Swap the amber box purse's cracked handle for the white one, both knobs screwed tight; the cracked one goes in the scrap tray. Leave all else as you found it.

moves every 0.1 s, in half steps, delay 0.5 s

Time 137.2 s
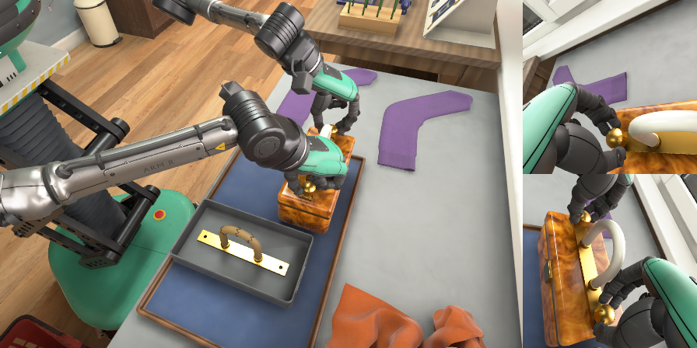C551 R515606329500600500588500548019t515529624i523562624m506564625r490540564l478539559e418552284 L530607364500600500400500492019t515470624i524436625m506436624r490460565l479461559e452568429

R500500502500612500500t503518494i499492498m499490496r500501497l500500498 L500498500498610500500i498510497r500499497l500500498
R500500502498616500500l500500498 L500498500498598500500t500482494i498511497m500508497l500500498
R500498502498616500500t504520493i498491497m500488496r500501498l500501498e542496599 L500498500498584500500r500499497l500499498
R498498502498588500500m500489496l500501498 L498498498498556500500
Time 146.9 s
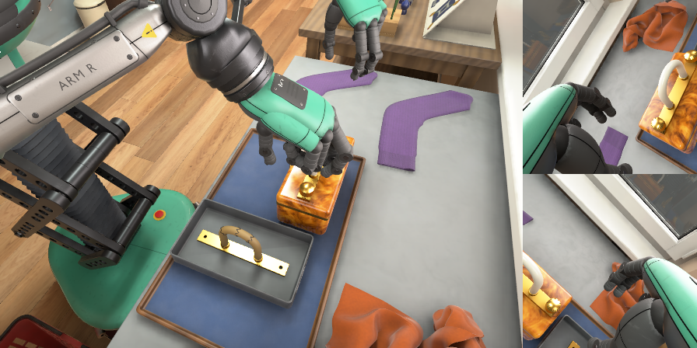C551 R507575315500600499599500488060t515509624i523584625m506585625r490540565l479539559e412543273 L533577378500600500438500578060t515491624i524416625m507416625r490459566l479460559e457551449

hold
hold
hold
hold
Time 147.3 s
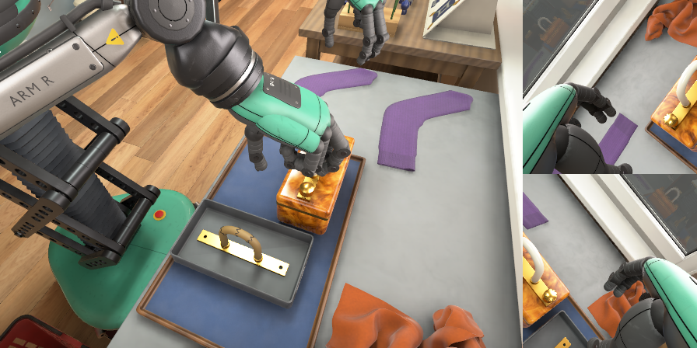C551 R505572313500600500600500499060t515509624i523584625m506585625r490540566l479539559e409543270 L534574381500600500429500570060t515491624i524416625m507416625r490460566l478461560e456550451

hold
L498498498
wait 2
L500500500
hold
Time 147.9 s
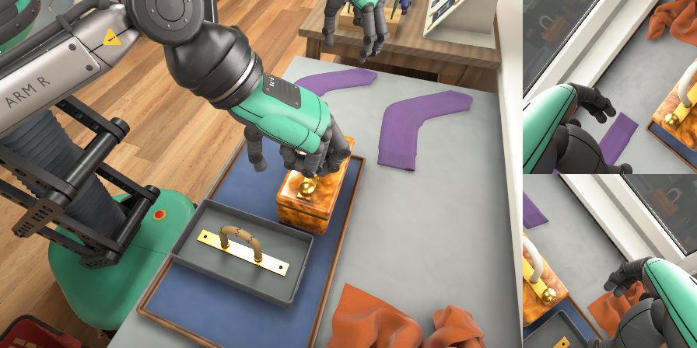C551 R505573312500600500600500498060t515509624i523584625m506585625r490540566l479539559e409543270 L534574381500600500429500570060t515491624i524416625m507416625r490460566l478461560e456550451

hold
hold
hold
hold
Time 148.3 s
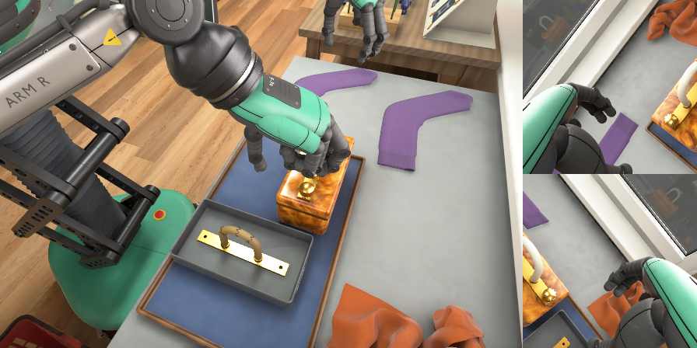C551 R505573313500600500600500498060t515509624i523584625m506585625r490540566l479539559e409543270 L534574381500600500429500570060t515491624i524416625m507416625r490460566l478461560e456550451

hold
hold
hold
hold
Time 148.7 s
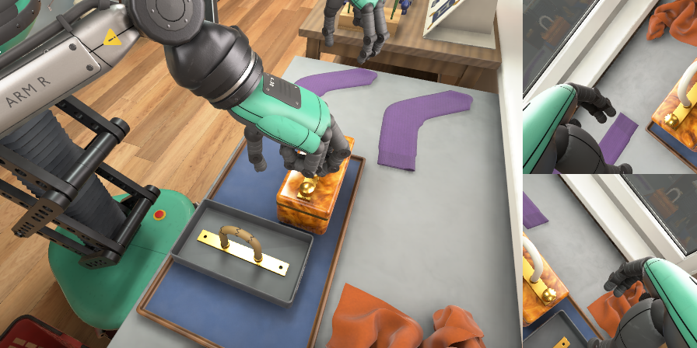C551 R505573313500600500600500498060t515509624i523584625m506585625r490540566l479539559e409543270 L534574381500600500429500570060t515491624i524416625m507416625r490460566l478461560e457550451

hold
hold
hold
hold
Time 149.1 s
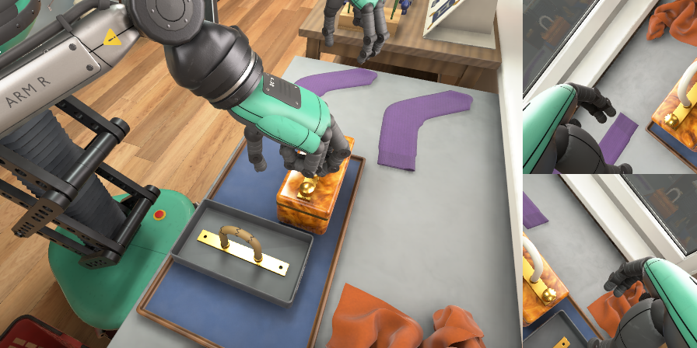C551 R505573313500600500600500498060t515509624i523584625m506585625r490540566l479539559e409543270 L534574381500600500429500570060t515491624i524416625m507416625r490460566l478461560e457550451

done
